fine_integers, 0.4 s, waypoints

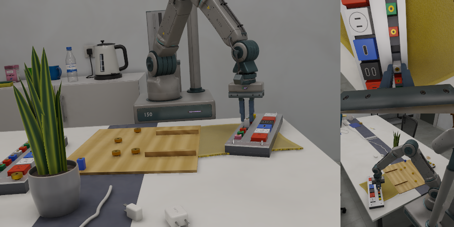R 462 299 58, 0 1 -100, -35 -94 -1, 17. Base. Camera 1643 87 355, -97 -4 -22, -3 100 -7
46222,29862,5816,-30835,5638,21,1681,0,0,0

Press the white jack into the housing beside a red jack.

46205,29794,4644,-30859,5638,20,0,-2,0,3
